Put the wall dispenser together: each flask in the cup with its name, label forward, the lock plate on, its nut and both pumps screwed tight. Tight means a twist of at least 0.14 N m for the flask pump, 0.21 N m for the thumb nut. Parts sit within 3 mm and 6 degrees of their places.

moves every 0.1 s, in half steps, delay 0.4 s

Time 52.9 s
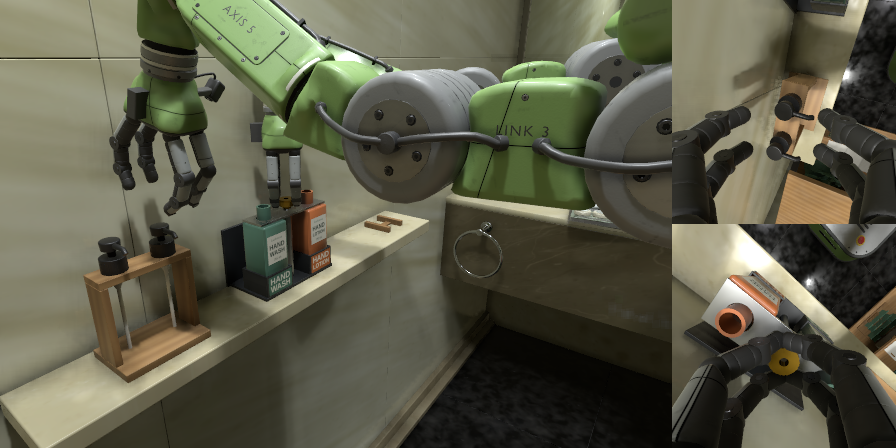C520 R477556440500600500498500400000t519494645i518504645m482506645r482496645e549513417 L443537391474595518583531455059t518537646i518462647m482463647r482537646e517512341

R503496499500612500500
R503496499499614502500
R503496499499614502500e502486501
R504496498500614500500
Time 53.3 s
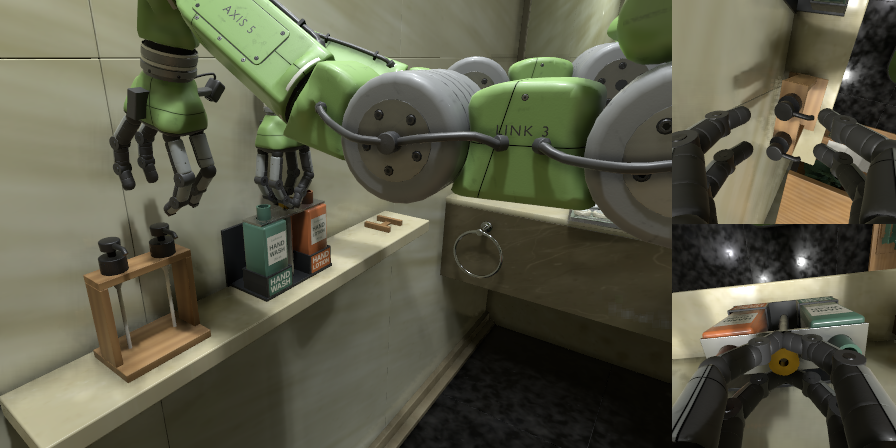C520 R478556440500600500426500433000t519494645i518504645m482506645r482496645e550509417 L443537391474595518583531455059t518537646i518462647m482463647r482537646e517512341

R504496498500612500500
R503496499500612500500
R503496499500614500500
R504496498502614501500e500484500
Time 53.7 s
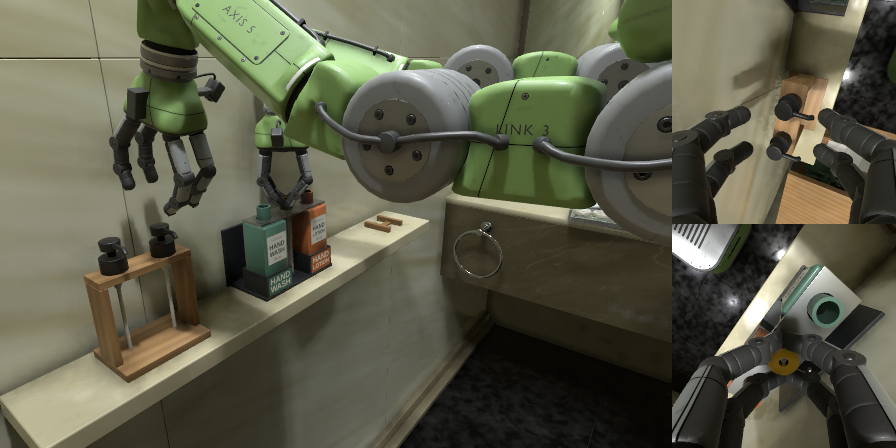C520 R477556440500600500400500507000t519494645i518504645m482506645r482496645e551506417 L443537391474595518583531455059t518537646i518462647m482463647r482537646e517512341

R504496498502606501500
R503496499500568500500
hold
Rt499521488i500473482m500470481r500527482
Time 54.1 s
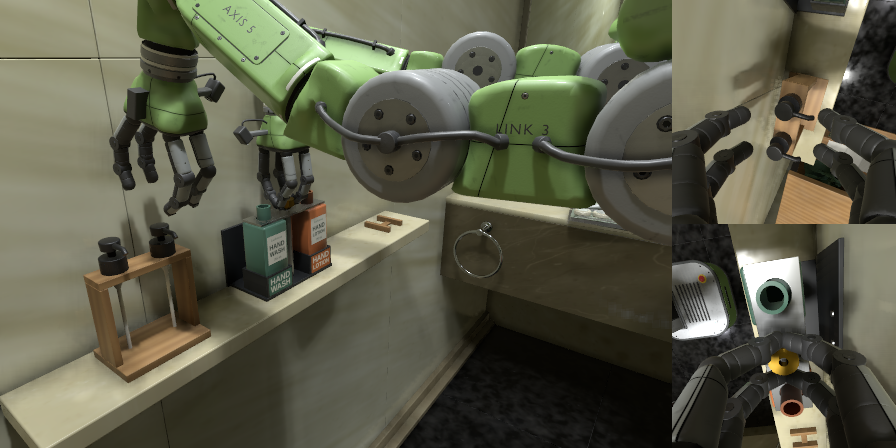C520 R478557440500600500436500577000t519494645i518504645m482506645r482496645e551501417 L443537391474595518583531455059t518537646i518462647m482463647r482537646e517512341

Rt499516492i500479488m500476487r500521488
hold
Rm500476486r500522487
Rt499517491i500478487
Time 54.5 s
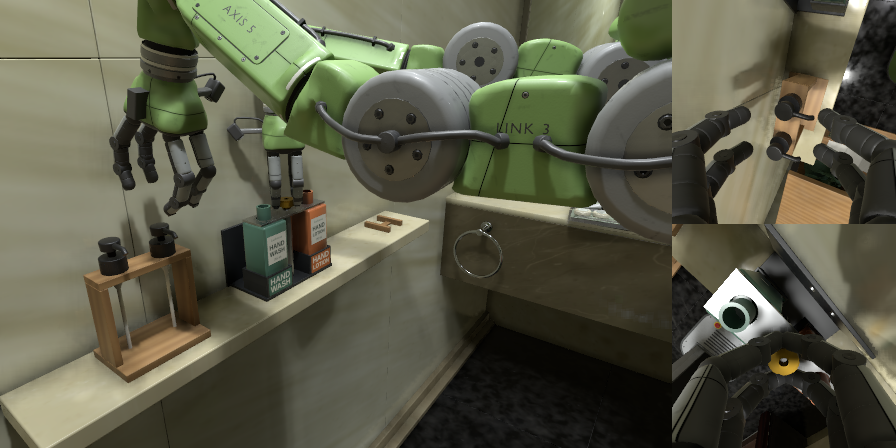C520 R478557440500600500481500598000t519494645i518504645m482506646r482496645e551499417 L443537391474595518583531455059t518537646i518462647m482463647r482537646e517512341

R504494498
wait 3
Rm500476486
R503496499501502503500t499511494i500485492m500483491r500515492
Rt499500498i500499498m500497497r500501498
R503494499500492500500t500493500i500509501m500507500r500491501
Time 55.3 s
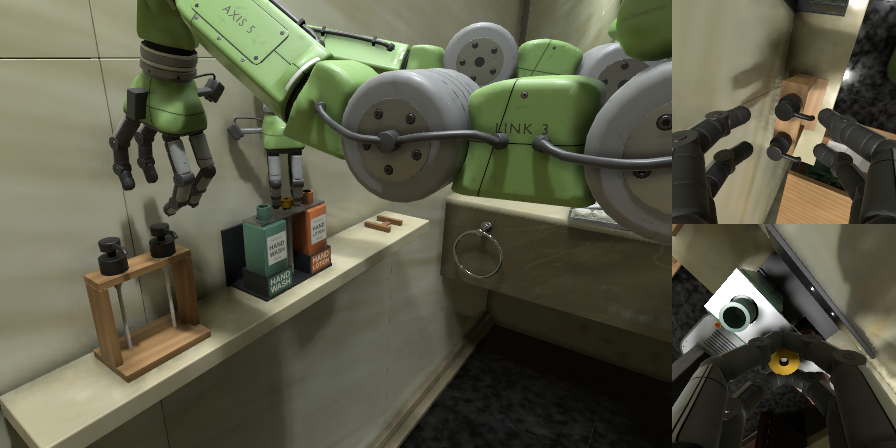C520 R478556440500600500481500598000t519494646i518504645m482506646r482496645e551499417 L443537391474595518583531455059t518537646i518462647m482463647r482537646e517512341

R503496499500454500500t500492501i500510502m500508501r500490502
R503496499500414500500i500510502r500491502
R504500498500392500500i500506501r500494501
R503498499500388500500i500502500r500498500
R504500501501386498500
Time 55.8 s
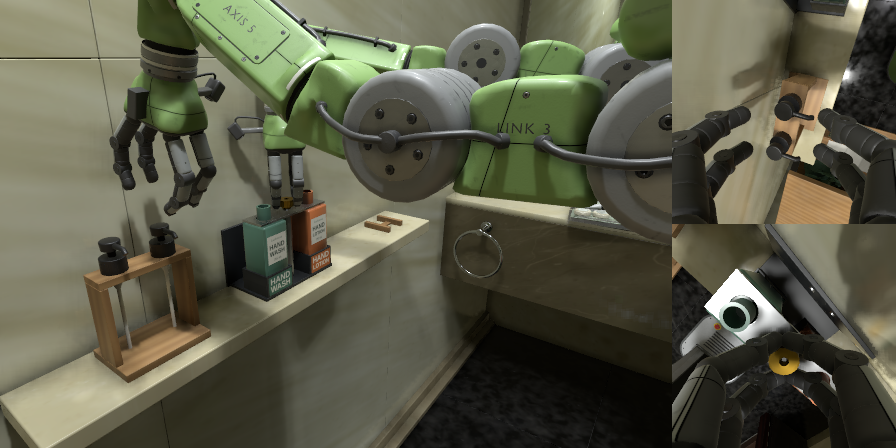C520 R478556440500600500479500598000t519491645i518506645m482508645r482494645e552500417 L443537391474595518583531455059t518537646i518462647m482463647r482537646e517512341

R503500499500386500500i500499500
R503500499500388500500
R504498501500388500500
R504498501500386500500
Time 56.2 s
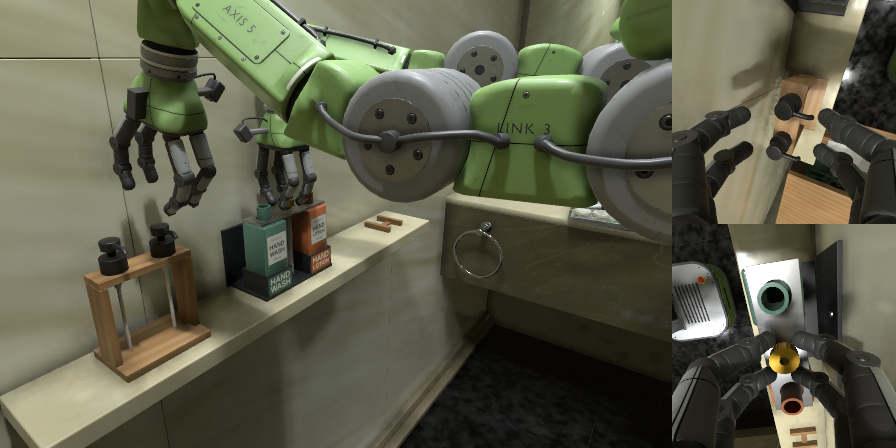C520 R478556440500600500422500562014t519485647i518516647m482514647r482485647e551502417 L443537391474595518583531455059t518537646i518462647m482463647r482537646e517512341

R503498499500386500500
R503500499500388500500
R503500499500386500500
R503498499500386500500
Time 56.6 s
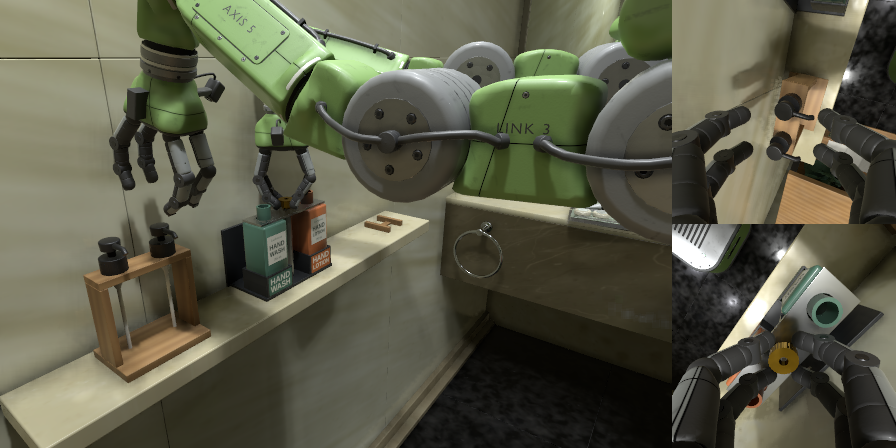C520 R478556440500600500401500487014t519485647i518515646m482514647r482485647e551505417 L443537391474595518583531455059t518537646i518462647m482463647r482537646e517512341

R503496499502388501500
R503498499502388501500
R504500498500386500500
R503498499500386500500
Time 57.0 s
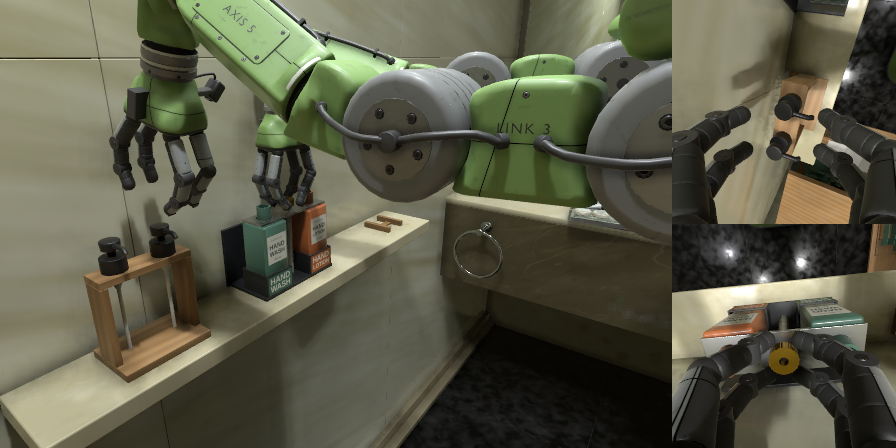C520 R478556440500600500442500419014t519485647i518515646m482514647r482485647e550508417 L443537391474595518583531455059t518537646i518462647m482463647r482537646e517512341

R503498499500386500500
R503498499500388500500
R504498501500386500500
R503498499502386501500
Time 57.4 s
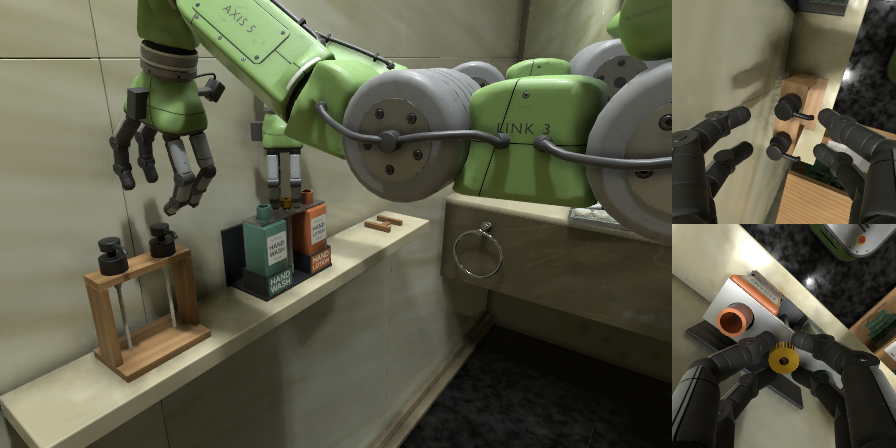C520 R478556440500600500519500402014t519485647i518515646m482514647r482485647e550511417 L443537391474595518583531455059t518537646i518462647m482463647r482537646e517512341

R503498499502394501500
R503498499500432500500
R503498499500474500500
hold
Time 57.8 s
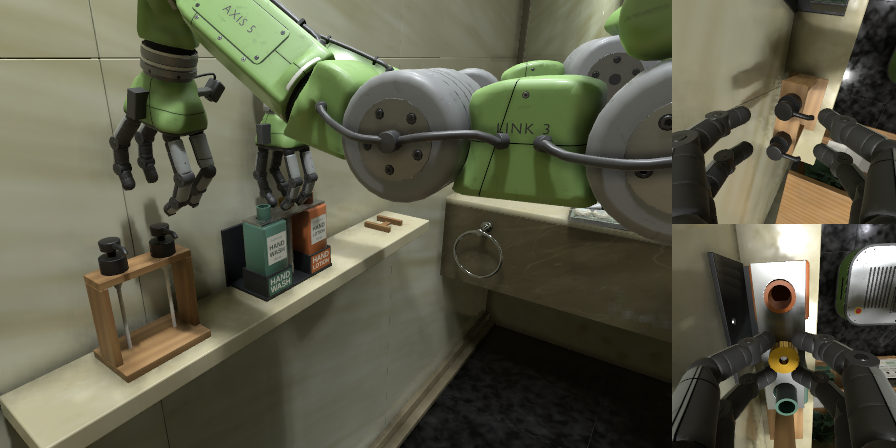C520 R478556440500600500589500455014t519485647i518515646m482514647r482485647e549515418 L443537391474595518583531455059t518537646i518462647m482463647r482537646e517512341

hold
hold
hold
R504500501
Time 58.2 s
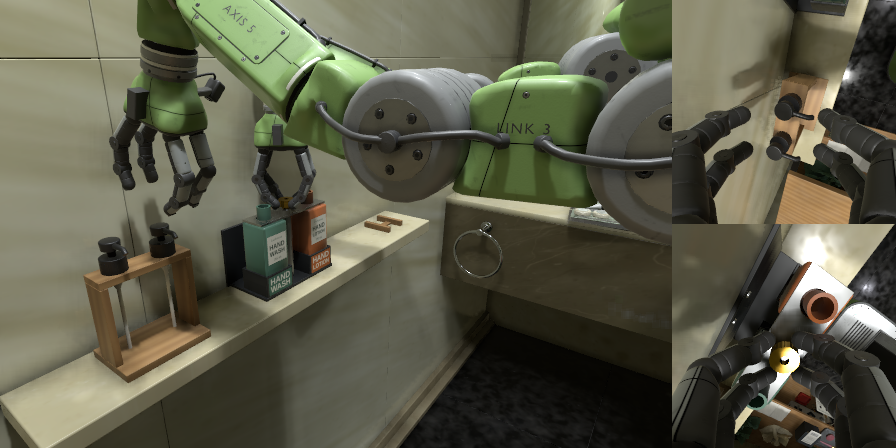C520 R477556440500600500600500494014t519485647i518515646m482514647r482485647e548515418 L443537391474595518583531455059t518537646i518462647m482463647r482537646e517512341

hold
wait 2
Rt500505500i500495500m500495500r500505500
hold
Rt500505500i500495500m500494500r500505500
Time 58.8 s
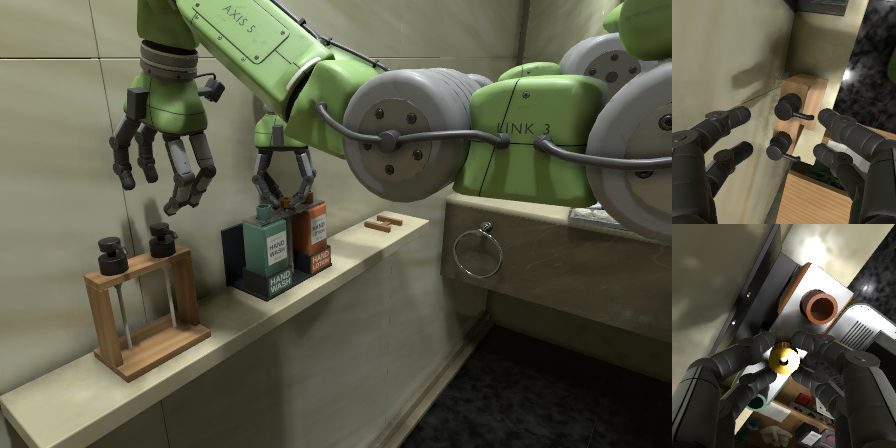C520 R478556441500600500600500494014t519485647i518515646m482514647r482485647e548516418 L443537391474595518583531455059t518537646i518462647m482463647r482537646e517512341

R504498498500502500500t500505500i500495500m500494500r500505500
Rt500505500i500495500m500499500r500505500
R503500499500510500500t500505500i500498500m500500499r500506500
R503500499500546500500t499506497i500492496m500490496r500508496
R503500499500586500500t499514492i500479488m500476488r500521488
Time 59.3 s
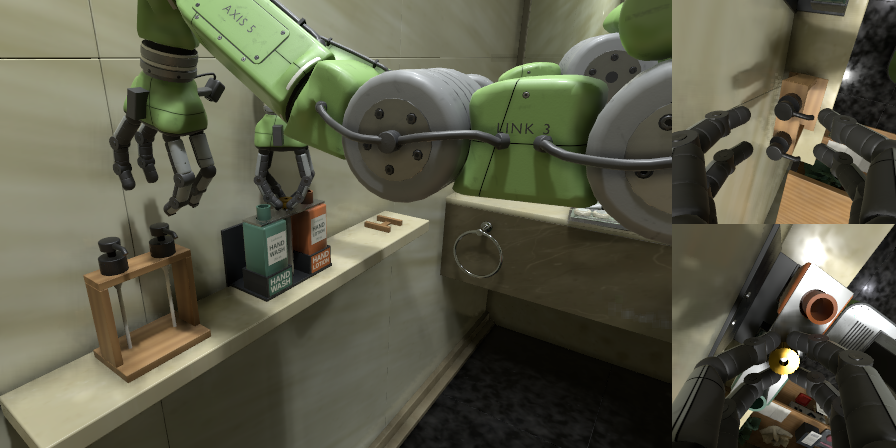C520 R478556440500600500600500493004t519490647i518510647m482510647r482490647e548516418 L443537391474595518583531455059t518537646i518462647m482463647r482537646e517512341

R504500501499608502500t500521487i500469480m500467480r500529480
R503496499499612502500t500523485i500467478m500465476r500533477
R503494499500612500500t499521487i500470480m500468479r500530480
R503494499500612500500
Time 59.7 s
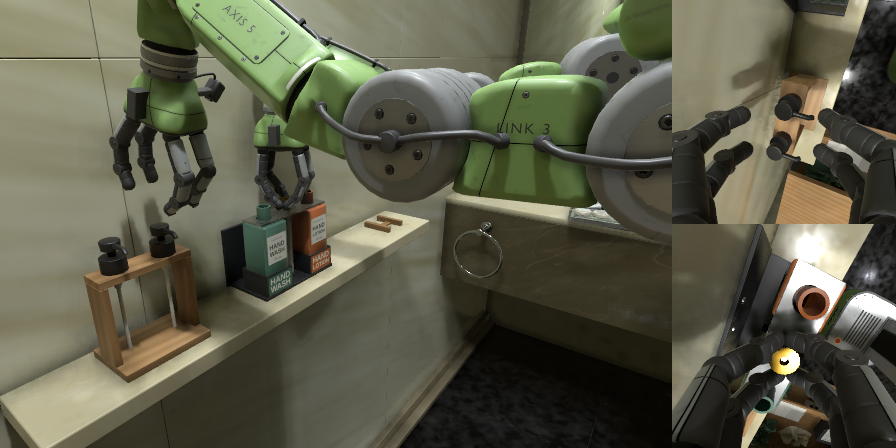C520 R478556440500600500596500472000t519494647i518507646m482507646r482494646e548515418 L443537391474595518583531455059t518537646i518462647m482463647r482537646e517512341

R504494501500614500500m500468478
R504496501500614500500e500486500
R504496501500614500500r500530479
R504496501500612500500
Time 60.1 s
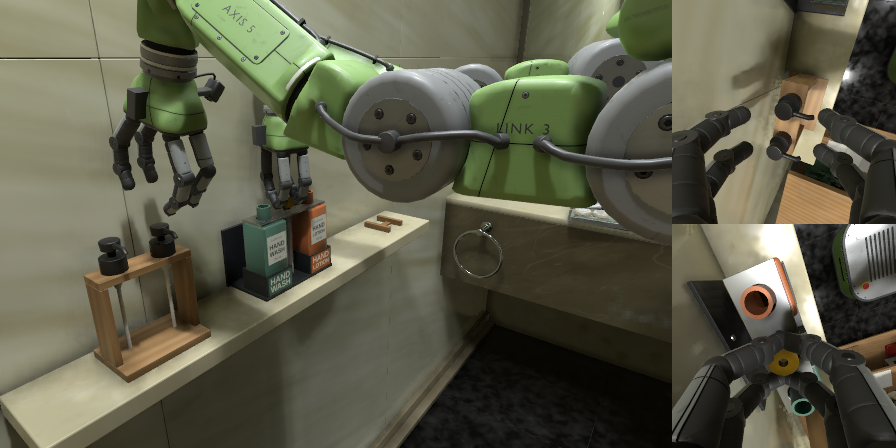C520 R478557440500600500547500412000t520497645i518503644m482503645r482497644e549512417 L443537391474595518583531455059t518537646i518462647m482463647r482537646e517512341

R504496501500612500500
R504496501500614500500
R504496501500614500500
R504496501500612500500e500486500
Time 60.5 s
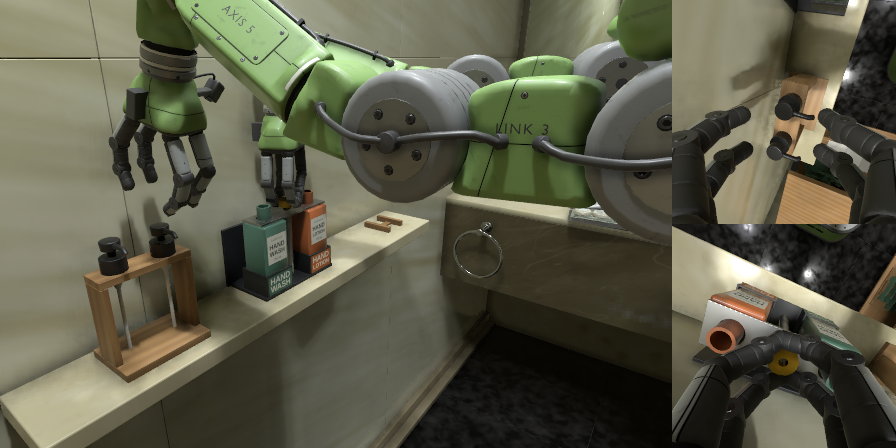C520 R477557440500600500459500409000t520497645i518503644m482503646r482497644e550508417 L443537391474595518583531455059t518537646i518462647m482463647r482537646e517512341

R506496499502612501500
R506496499500614500500
R506496499499614502500
R506496499499612502500e499484502
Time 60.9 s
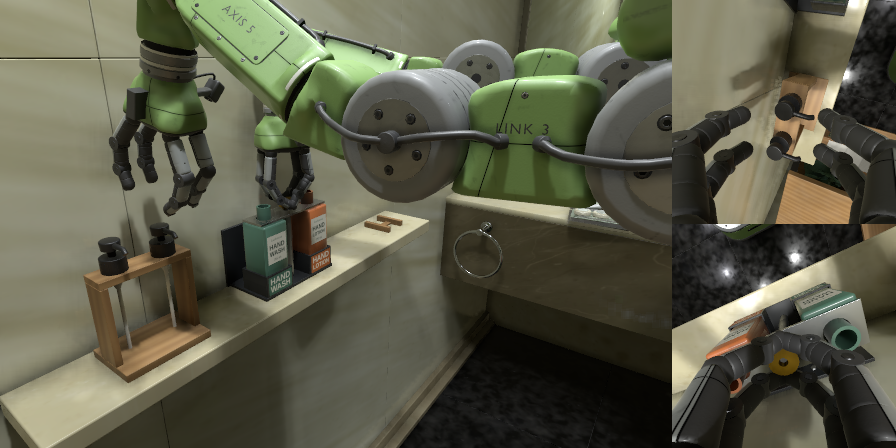C520 R477557440500600500409500458000t520497645i518503644m482503646r482497644e551504417 L443537391474595518583531455059t518537646i518462647m482463647r482537646e517512341

R504496498500612500500e496494502
R504496498500614500500
R504496498500614500500e496498502 Le496498502
R504496498499606502500e496502502
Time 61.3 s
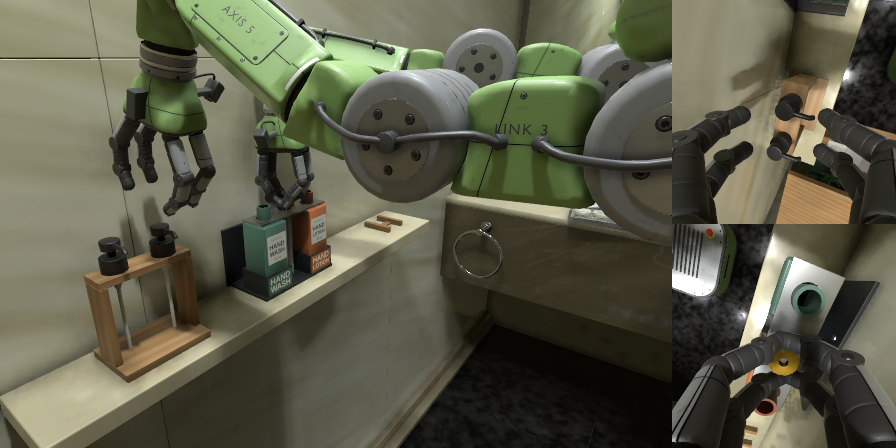C520 R478557441500600500407500536000t520497645i518503644m482504646r482497644e551501417 L443537391474595518583531455059t518537646i518462647m482463647r482537646e517512341

R504496498499568502500
Rt499522486
R504496498500504500500
hold
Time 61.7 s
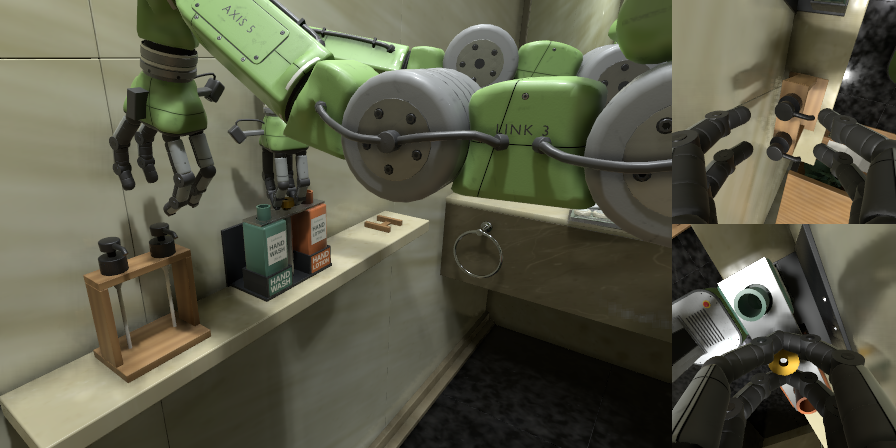C520 R478557441500600500462500592000t520496645i518503644m482504646r482498644e551500417 L443537391474595518584531455059t518537646i518462647m482463647r482537646e517512341

hold
Rr500529480
Rt499515491i500479487m500476484r500521487
Rt499500498i500497497m500495495r500503497
R504496498500492500500t499490501i500510502m500509500r500490502
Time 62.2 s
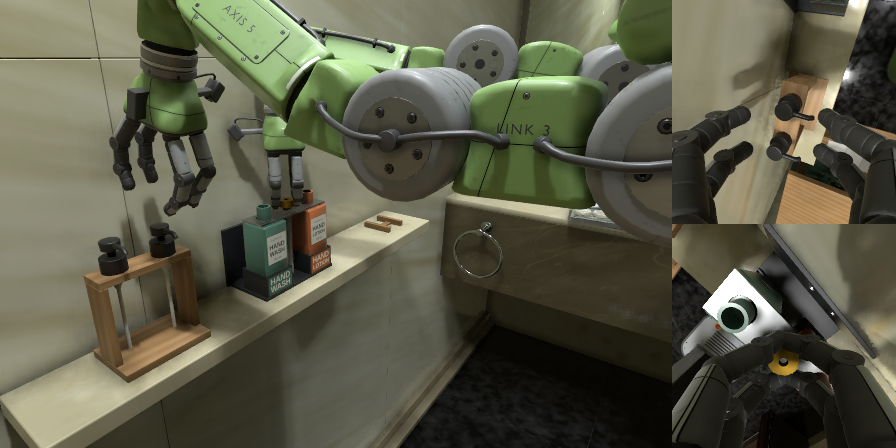C520 R478557441500600500482500598000t520497645i518503644m482504646r482497644e551500417 L443537391474595518583531455059t518537646i518462647m482463647r482537646e518512341

R504496498500454500500t499488502i500512503m500512502r500487503
R504494498502412501500t498488502i500514503m500513502r500486503
R503498499500390500500t499495501i500510502m500510502r500490502
R502500501500388500500t499500500i500503500m500502500r500498500
R502500501500388500500t500502500i500499500m500499500
R503500499500386500500r500503500
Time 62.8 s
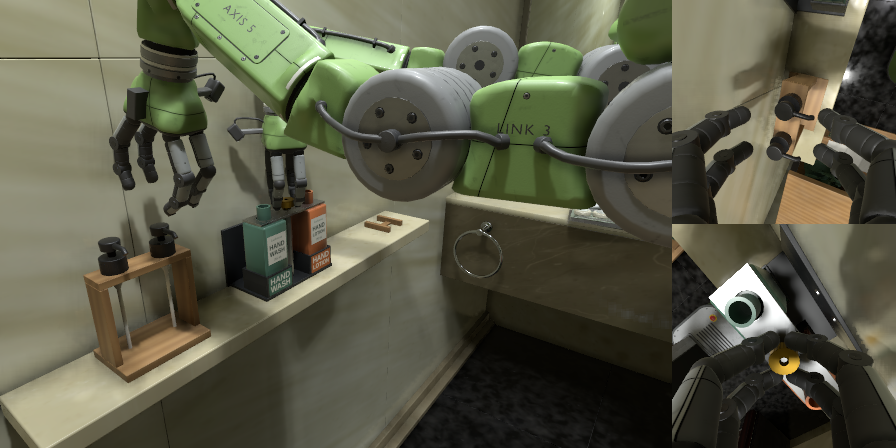C520 R478556440500600500462500592008t519487646i518511646m482511646r482489646e551500417 L443537391474595518583531455059t518537646i518462647m482463647r482537646e518512341

R503498499500386500500i500498500m500498500r500502500
R504498501500386500500
R504498501500386500500
R503498499500388500500
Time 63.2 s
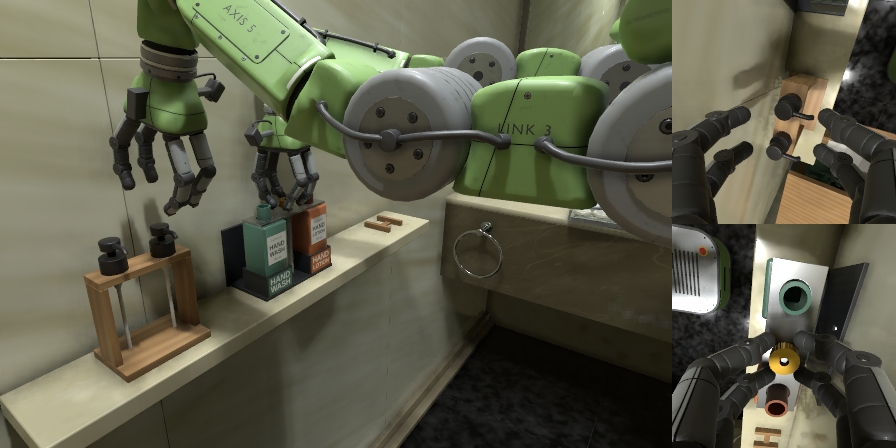C520 R477557440500600500404500527014t518486647i518516647m482516647r482484647e551505417 L443537391474595518583531455059t518537646i518462647m482463647r482537646e517512341

R503498499500388500500
R503500499500388500500
R503500499500386500500
R503498499500386500500
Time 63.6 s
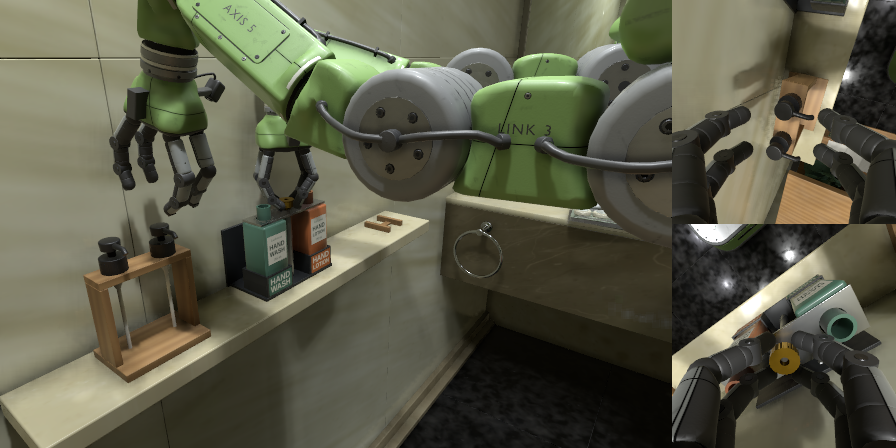C520 R478556440500600500410500457013t518486647i518515647m482515647r482485647e551507417 L443537391474595518583531455059t518537646i518462647m482463647r482537646e517512341

R503496499502386501500
R503498499502386501500
R504500498500388500500
R504500501501388498500
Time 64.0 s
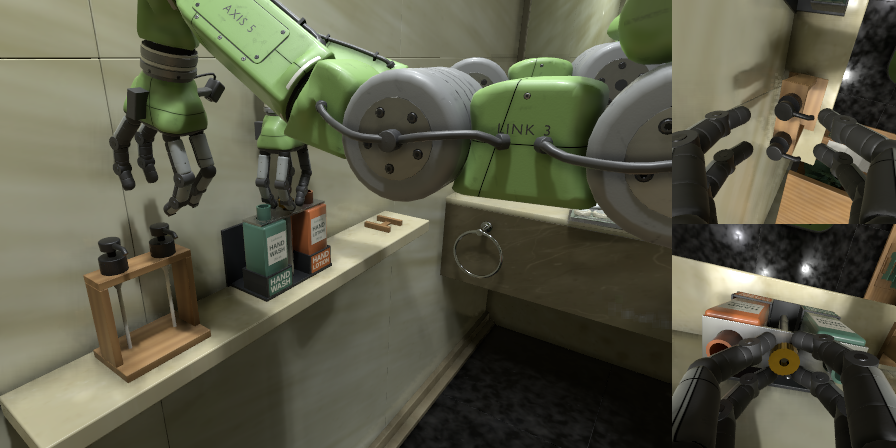C520 R478557440500600500469500405013t518486647i518515647m482515647r482485647e550510417 L443537391474595518583531455059t518537646i518462647m482463647r482537646e517512341

R503498499500386500500
R503498499500386500500
R503498499500388500500
R503498499500394500500
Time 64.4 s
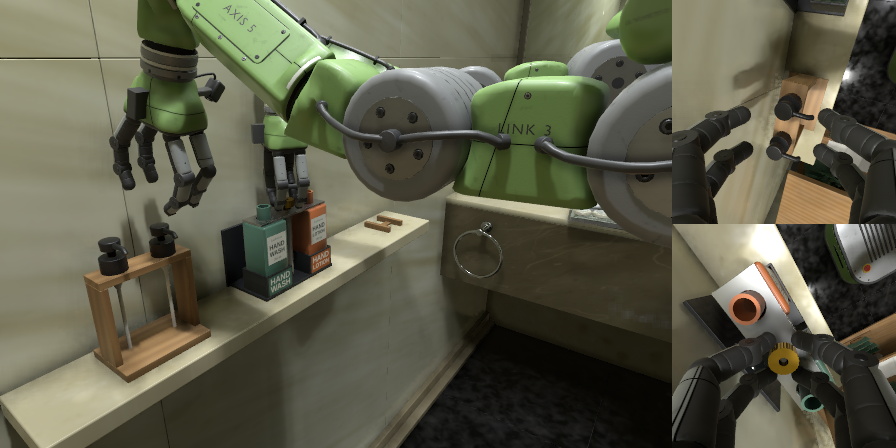C520 R478557440500600500547500412013t518486647i518515647m482515647r482485647e549513418 L443537391474595518583531455059t518537646i518462647m482463647r482537646e517512341

R503498499500430500500
hold
Re496518502
Re496518502
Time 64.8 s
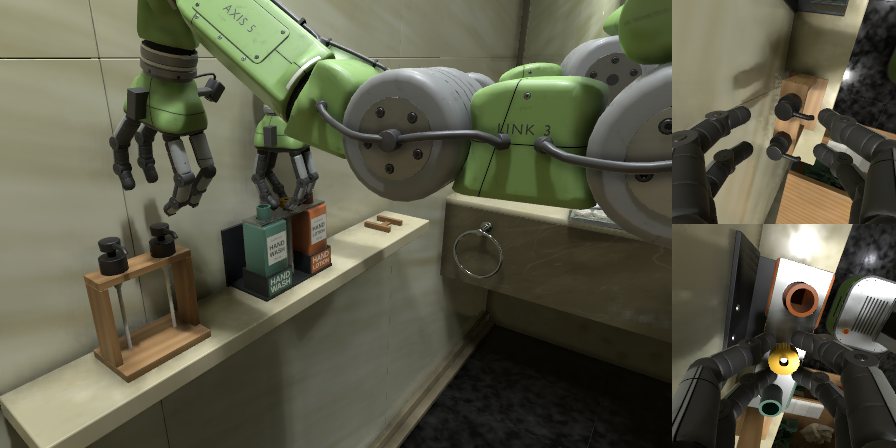C520 R478556440500600500596500473013t518486647i518515647m482515647r482485647e549515418 L443537391474595518583531455059t518537646i518462647m482463647r482537646e517512341

hold
hold
R504496501t500503500i500497500m500497500r500504500
Rt500505500i500495500m500495500r500506500
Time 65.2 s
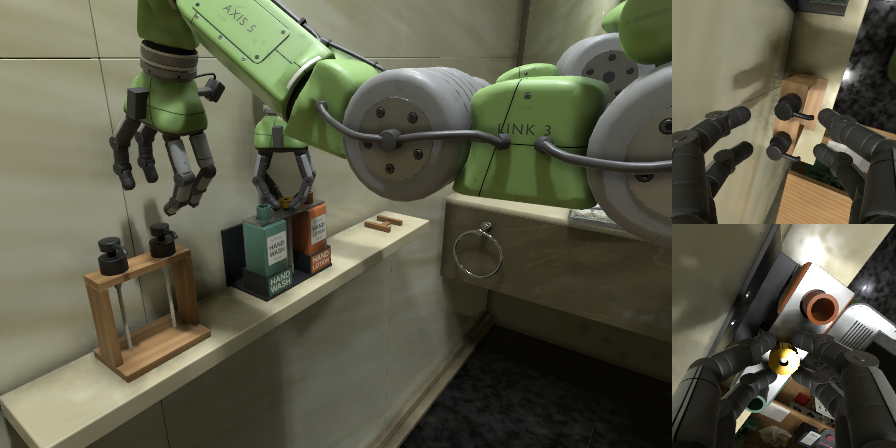C520 R478557440500600500600500494013t518486647i518515647m482515647r482485647e548516418 L443537391474595518583531455059t518537646i518462647m482463647r482537646e517512341

Rt500505500i500495500m500495500
R503498499502502501500t500505500i500494500m500495500r500506500
Rt500503500i500494500m500495500r500501499
R504498498500510500500t500501499i500498499m500498499r500503498
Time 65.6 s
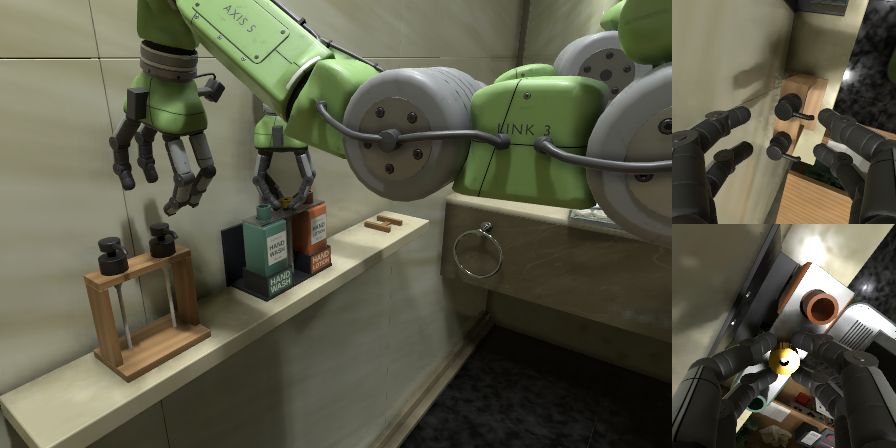C520 R478556440500600500600500494010t518487647i518513647m482513647r482487647e548517418 L443537391474595518583531455059t518537646i518462647m482463647r482537646e517512341

R504498498499546502500t500510495i500486492m500485492r500516492
R503498499499586502500t500518491i500477486m500475486r500527486
R503498499500608500500t500518491i500476486m500475486r500526486e500490500
R503496499500612500500t500517490i500474485m500475485r500527484
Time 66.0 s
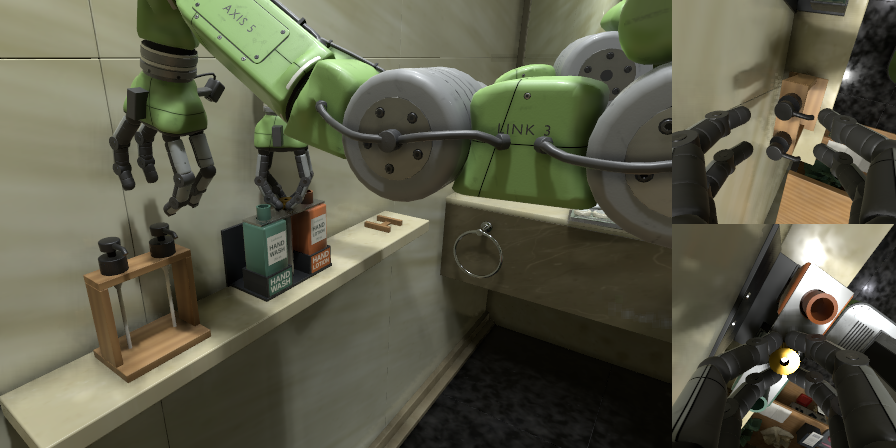C520 R478556441500600501600500492001t518491647i518509648m482509648r482490647e548518418 L443537391474595518583531455059t518537646i518462647m482463647r482537646e517512341

R503496499500614500500t500519488i500472482m500472482r500529481
R506496499499614502500t500522486i500468479m500468479r500532478
R506494499499612502500m500471481e501488498
R503494499500612500500t499520488
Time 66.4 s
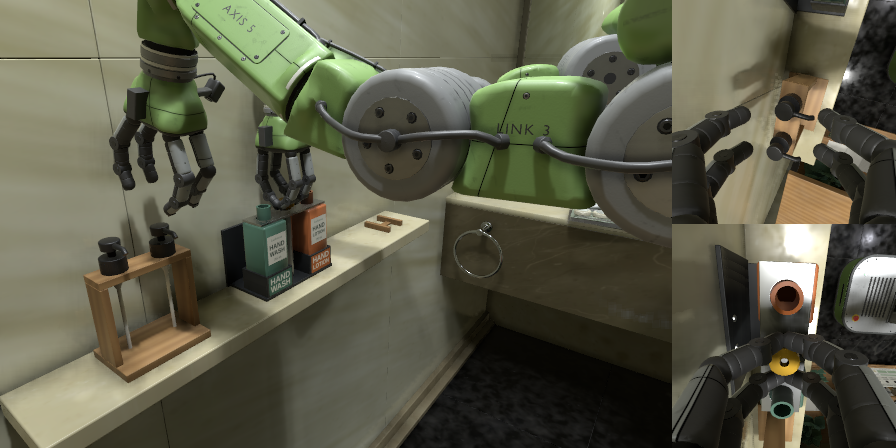C520 R478557440500600500578500437000t518495645i518505645m482505645r482495645e548516418 L443537391474595518583531455059t518537646i518462647m482463647r482537646e517512341

R503494499500614500500
R504494501500614500500
R504494501500612500500r500531479e500484500
R503494499500612500500
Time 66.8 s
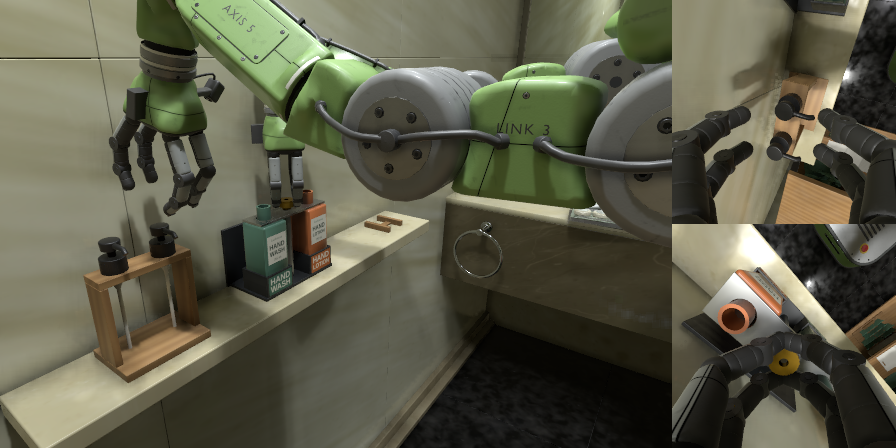C520 R478557440500600500508500400000t519497644i518504645m482503644r482497645e549514418 L443537391474595518584531455059t518537646i518462647m482463647r482537646e518512341

R503494499499614502500
R504494501501614503500
R504496501500612500500e500486500
R503496499500612500500
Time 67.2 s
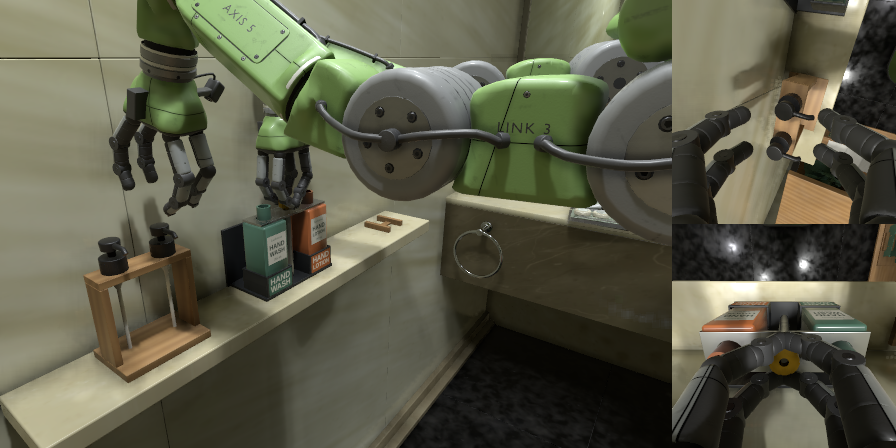C520 R478557440500600500434500425000t519497644i518504645m482502644r482497645e550511417 L443537391474595518583531455059t518537646i518462647m482463647r482537646e518512341

R503496499500614500500
R506496499500614500500
R504496501499612502500
R503496499499612502500r500531478
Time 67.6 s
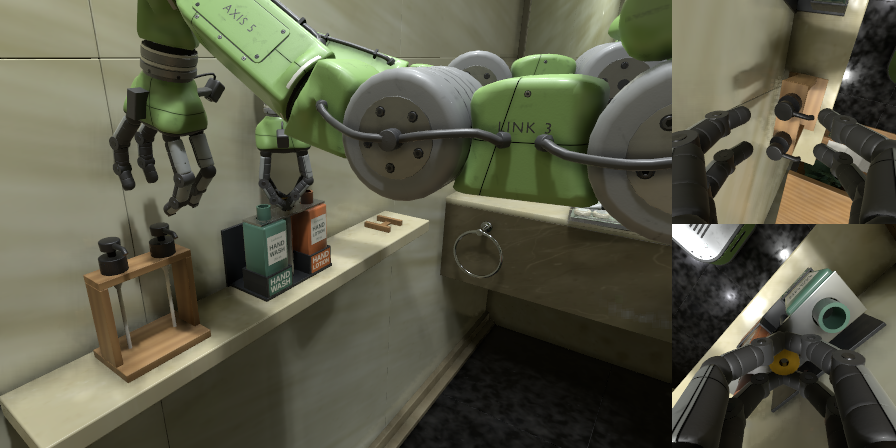C520 R477557440500600500400500507000t519497644i518503645m482502644r482496645e550507417 L443537391474595518583531455059t518537646i518462647m482463647r482537646e518512341

R504494498500614500500e499484502
R503496499500606500500
R503496499502568501500m500471480
hold
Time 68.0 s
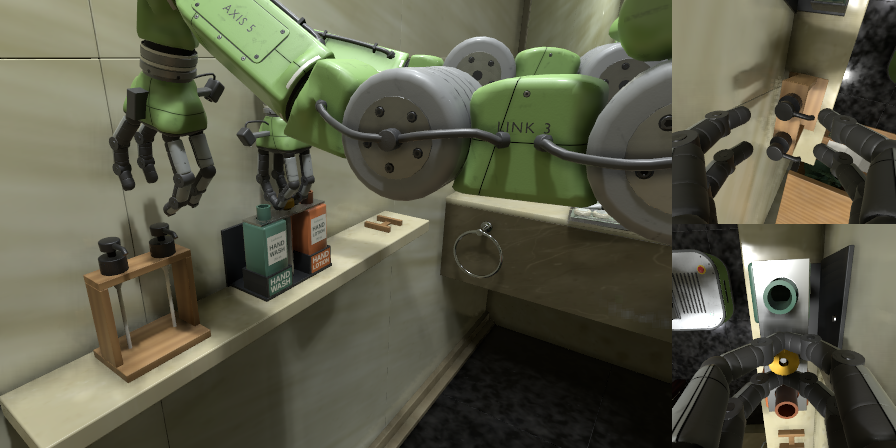C520 R478557441500600500428500570000t519497644i518503645m482502644r482496645e551503417 L443537391474595518583531455059t518537646i518462647m482463647r482537646e518512341

R503496499500504500500
Rt499515492i500476485m500478487r500524485
Rt499513493i500479487m500480489r500522487
hold
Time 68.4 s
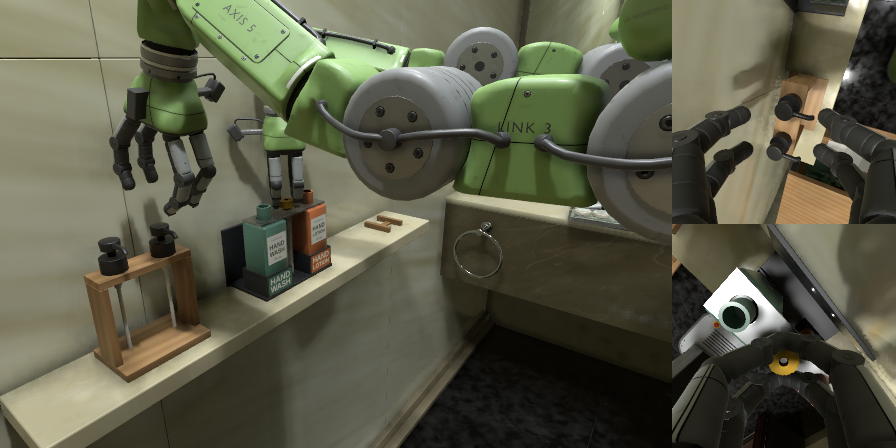C520 R478557440500600500481500598000t519497644i518503645m482503644r482497645e551501417 L443537391474595518583531455059t518537646i518462647m482463647r482537646e518512341

Rr500523486
R503494499i500478487
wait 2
Rt500512494i500481489m500482490r500520488
Rt500503498i500493495m500493496r500508495
Rt499493501i500506500m500507501r500494500
R503494499500492500500t499489501i500511501m500512502r500489501
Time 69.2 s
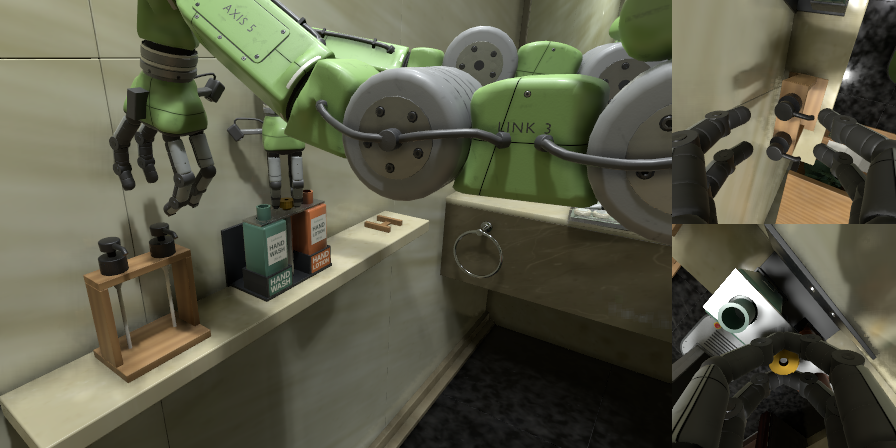C520 R478557441500600500481500598000t519496645i518503645m482503644r482496645e551500417 L443537391474595518583531455059t518537646i518462647m482463647r482537646e518512341

R503494499500456500500t499488503i500513503m500513503r500488502
R504498498500414500500t500491502i500511502m500512502r500490501
R504502498500392500500t500498501i500504501m500505501r500496501
R503500499500388500500t500501500i500499500m500500501r500499500
R503500499500388500500m500498500r500502500
R504498501500386500500
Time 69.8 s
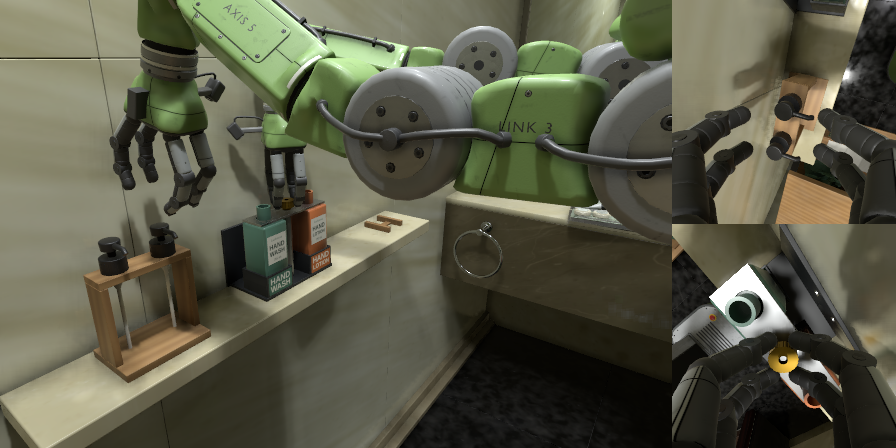C520 R477556441500600500461500592012t518485647i518514646m482513646r482486646e551500417 L443537391474595518583531455059t518537646i518462647m482463647r482537646e518512341

R504500501500386500500
R503498499500386500500
R503498499500386500500m500499500
R503498499500386500500
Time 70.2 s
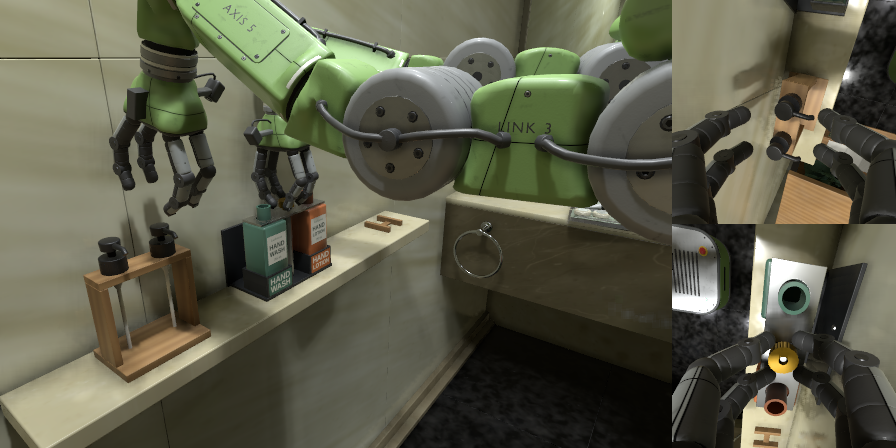C520 R477556440500600500407500536014t518485647i518515647m482516647r482484647e551504417 L443537391474595518583531455059t518537646i518462647m482463647r482537646e518512341

R504500501500388500500
R503500499500388500500
R503498499500388500500
R503498499500386500500
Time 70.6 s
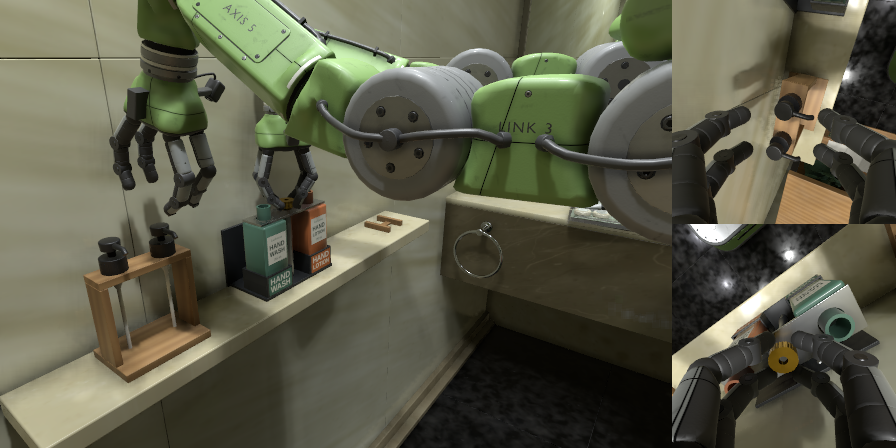C520 R478556440500600500410500457013t518485647i518514647m482515647r482485647e550507417 L443537391474595518583531455059t518537646i518462647m482463647r482537646e518512341

R503498499500386500500
R503498499502386501500
R503498499502386501500
R503498499500388500500
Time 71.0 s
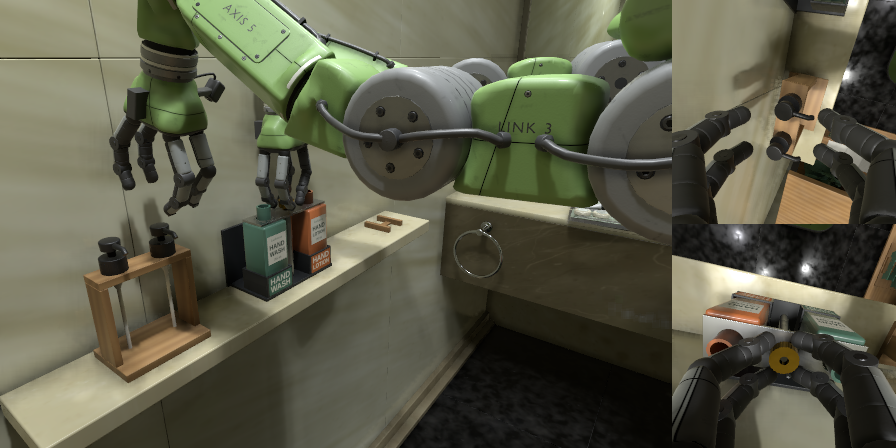C520 R478556440500600500468500405013t518485647i518514647m482514647r482486647e550510417 L443537391474595518583531455059t518537646i518462647m482463647r482537646e518512341

R504498498500388500500
R503498499500388500500
R503498499500386500500
R503498499502394501500
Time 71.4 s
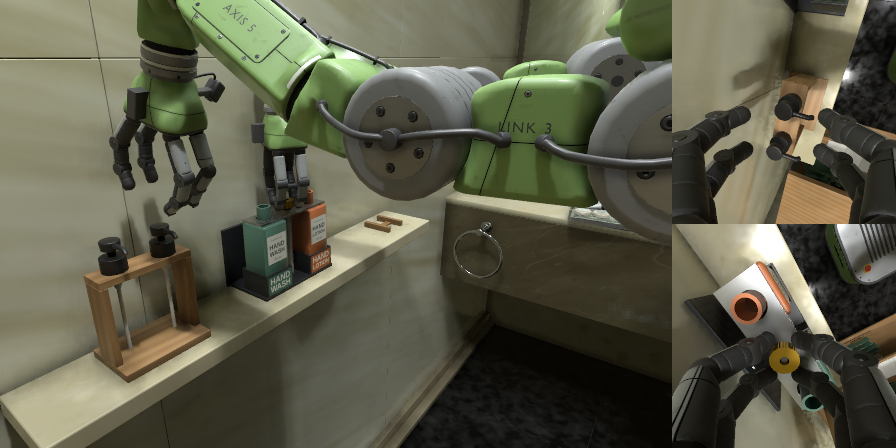C520 R477556440500600500548500412013t518485647i518514647m482514647r482486647e549513418 L443537391474595518583531455059t518537646i518462647m482463647r482537646e518512341

R506500499502432501500
R503498499500474500500
hold
R503498499500500500500
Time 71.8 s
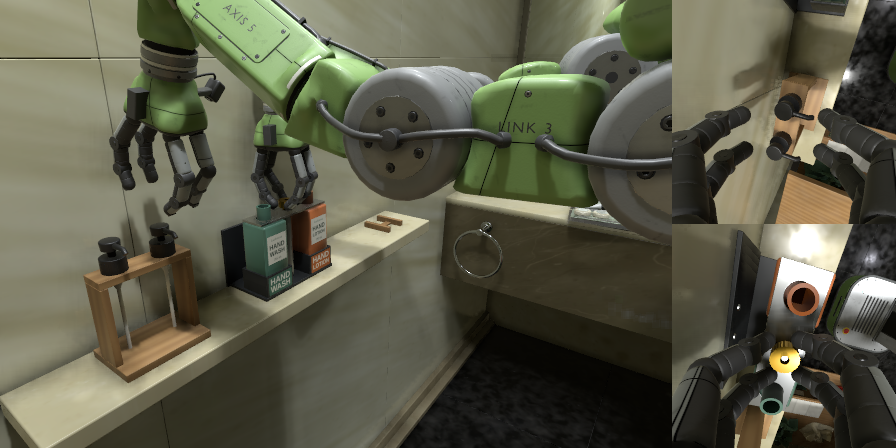C520 R477556440500600500596500473013t518485647i518514647m482514647r482486647e548515418 L443537391474595518583531455059t518537646i518462647m482463647r482537646e518512341

Rt500504500i500497500m500497500r500503500
R504498501t500506500i500495500m500494500r500505500
R504498501t500506500i500495500r500505500
R504498501500502500500t500506500i500494500m500494500r500505500
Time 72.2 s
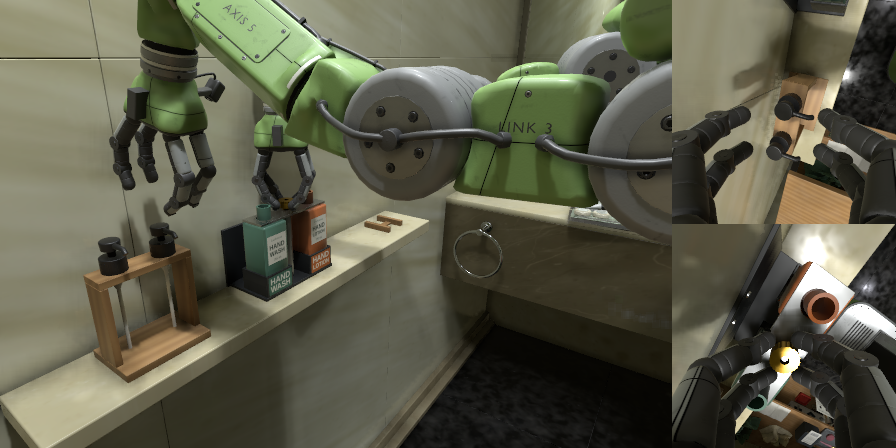C520 R477556440500600500600500494013t518485647i518514647m482514647r482486647e548516418 L443537391474595518583531455059t518537646i518462647m482463647r482537646e518512341

Rt500505500i500494500m500494500r500506500
R503498499500502500500t500501499i500494499m500499499
R503500499500510500500t500506497i500492496m500491496r500508496
R503500499500546500500t500516491i500480488m500478487r500521488
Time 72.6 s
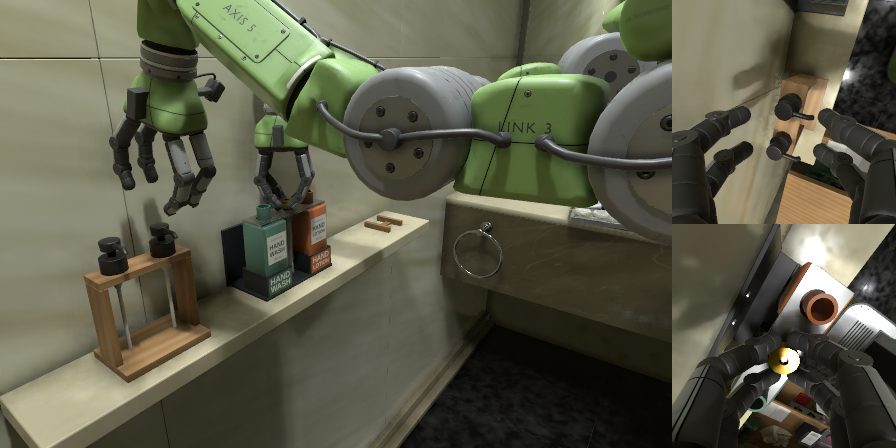C520 R478556440500600500600500494003t518491647i518510647m482510647r482489647e548516418 L443537391474595518583531455059t518537646i518462647m482463647r482537646e518512341

R503498499500586500500t500524485i500469479m500467478r500531479
R503498499500608500500t500525485i500467477m500466477r500532478
R504496501500612500500i500468478
R504496501501614503500r500528481
